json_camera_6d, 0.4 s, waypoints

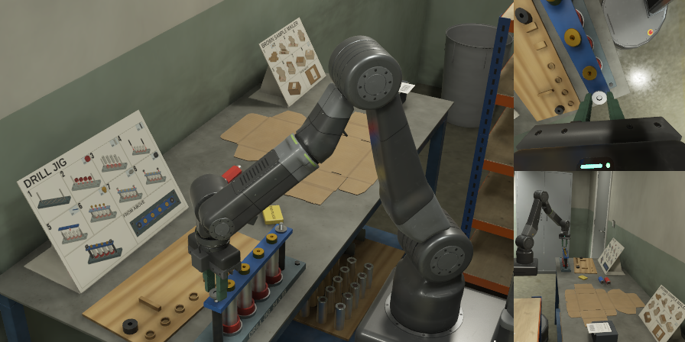R -83 241 1478, 1 85 53, 67 39 -63, 27. Base. Camera 1147, 0 -85 -53
{"arm": {"position": [-0.083, 0.241, 1.478], "rotation": [0.747, -0.357, 0.562, 0.665, 0.393, -0.635], "gripper": 0.027}, "base": [0.000, 0.000, 0.000]}

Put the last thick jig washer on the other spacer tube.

{"arm": {"position": [-0.083, 0.253, 1.484], "rotation": [0.747, -0.357, 0.562, 0.665, 0.393, -0.635], "gripper": 0.014}, "base": [0.000, 0.000, 0.000]}
